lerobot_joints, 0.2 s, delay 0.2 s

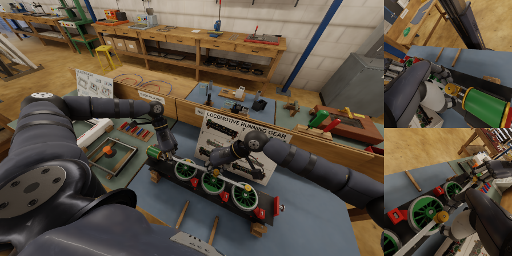R joints 69 24 -89 102 95 -59 -45, 386 48 181, 1 0 -100, -44 90 -1, 30, tips 15 24 124, 23 68 125, 6 70 125, -10 40 66, -22 39 59. L joints 79 72 -102 110 118 -73 -100, 352 287 179, -1 0 -100, 61 80 0, 32, tips 15 -24 124, 24 -69 125, 7 -71 125, -10 -40 66, -21 -39 60. Torso joints 850. Base. Camera 126 37 720, 60 30 -74, 45 -89 0
{"right_j1.pos": 69.0, "right_j2.pos": 23.8, "right_j3.pos": -88.5, "right_j4.pos": 102.0, "right_j5.pos": 94.5, "right_j6.pos": -58.9, "right_j7.pos": -45.1, "right_grip.pos": 31, "right_thumb_x.pos": 15.0, "right_thumb_y.pos": 24.0, "right_thumb_z.pos": 124.3, "right_index_x.pos": 23.2, "right_index_y.pos": 68.4, "right_index_z.pos": 125.3, "right_middle_x.pos": 6.5, "right_middle_y.pos": 69.8, "right_middle_z.pos": 124.8, "right_ring_x.pos": -9.9, "right_ring_y.pos": 40.2, "right_ring_z.pos": 65.6, "right_little_x.pos": -21.5, "right_little_y.pos": 39.1, "right_little_z.pos": 59.1, "left_j1.pos": 79.2, "left_j2.pos": 71.7, "left_j3.pos": -102.0, "left_j4.pos": 109.6, "left_j5.pos": 117.7, "left_j6.pos": -72.7, "left_j7.pos": -99.6, "left_grip.pos": 33, "left_thumb_x.pos": 15.4, "left_thumb_y.pos": -23.7, "left_thumb_z.pos": 124.4, "left_index_x.pos": 23.6, "left_index_y.pos": -69.4, "left_index_z.pos": 125.5, "left_middle_x.pos": 6.6, "left_middle_y.pos": -71.2, "left_middle_z.pos": 125.3, "left_ring_x.pos": -9.8, "left_ring_y.pos": -40.2, "left_ring_z.pos": 66.1, "left_little_x.pos": -21.5, "left_little_y.pos": -39.2, "left_little_z.pos": 59.8, "t1.pos": 850.4, "forward.pos": 0.0, "left.pos": 0.0, "turn_left.pos": 0.0}

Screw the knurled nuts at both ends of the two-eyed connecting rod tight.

{"right_j1.pos": 70.6, "right_j2.pos": 10.4, "right_j3.pos": -88.1, "right_j4.pos": 84.3, "right_j5.pos": 108.0, "right_j6.pos": -86.0, "right_j7.pos": -90.4, "right_grip.pos": 32, "right_thumb_x.pos": 15.1, "right_thumb_y.pos": 24.4, "right_thumb_z.pos": 124.3, "right_index_x.pos": 24.5, "right_index_y.pos": 68.8, "right_index_z.pos": 125.5, "right_middle_x.pos": 6.5, "right_middle_y.pos": 69.2, "right_middle_z.pos": 124.8, "right_ring_x.pos": -10.0, "right_ring_y.pos": 41.0, "right_ring_z.pos": 65.2, "right_little_x.pos": -21.4, "right_little_y.pos": 38.9, "right_little_z.pos": 59.3, "left_j1.pos": 74.7, "left_j2.pos": 85.6, "left_j3.pos": -100.8, "left_j4.pos": 120.6, "left_j5.pos": 110.7, "left_j6.pos": -46.1, "left_j7.pos": -64.6, "left_grip.pos": 32, "left_thumb_x.pos": 15.5, "left_thumb_y.pos": -23.6, "left_thumb_z.pos": 124.4, "left_index_x.pos": 23.5, "left_index_y.pos": -68.6, "left_index_z.pos": 125.4, "left_middle_x.pos": 6.2, "left_middle_y.pos": -69.6, "left_middle_z.pos": 124.8, "left_ring_x.pos": -9.9, "left_ring_y.pos": -40.2, "left_ring_z.pos": 66.2, "left_little_x.pos": -21.4, "left_little_y.pos": -38.9, "left_little_z.pos": 60.0, "t1.pos": 850.4, "forward.pos": -0.7, "left.pos": 0.0, "turn_left.pos": 0.0}
